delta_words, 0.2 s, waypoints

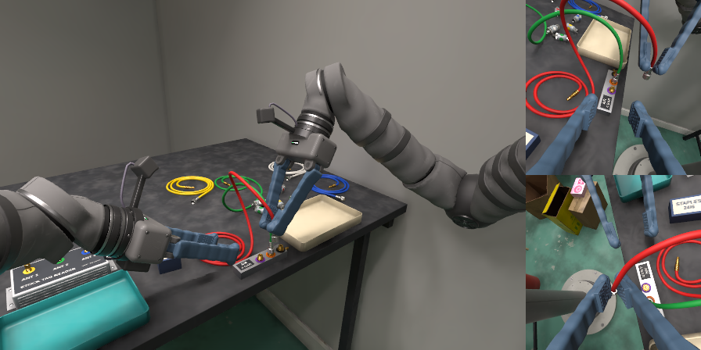R 21 284 456, -38 81 -44, -56 18 81, 6. L -69 317 437, 69 51 51, 66 -17 -73, 44. Camera 396, 1 39 92, 100 -1 0

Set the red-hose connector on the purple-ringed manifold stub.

R left 1 down 26 away 3 tipaway 8 ccw 3 tipleft 2 close 6 L right 10 down 17 away 10 tipaway 4 cw 4 tipleft 8
